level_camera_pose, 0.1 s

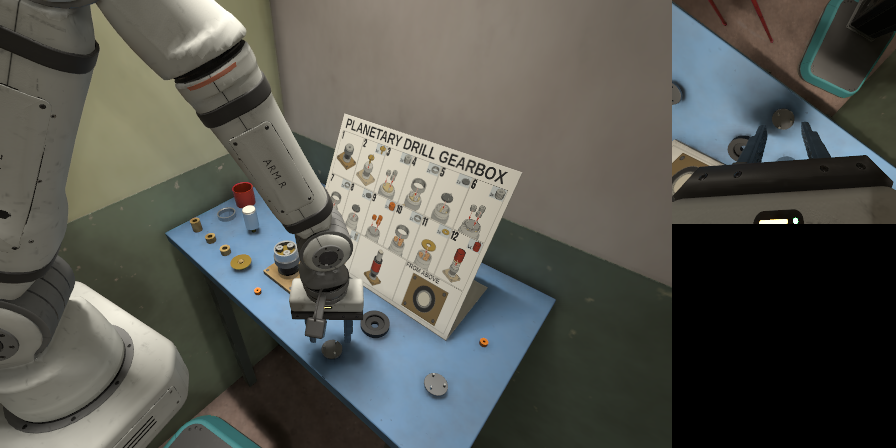R -27 540 361, 0 100 1, -100 0 4, 49. Base. Camera 593, -2 63 78, 100 3 0
R493635340500600501400500504049 B500500500

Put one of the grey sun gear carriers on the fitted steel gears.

R494637340501600500400501504049
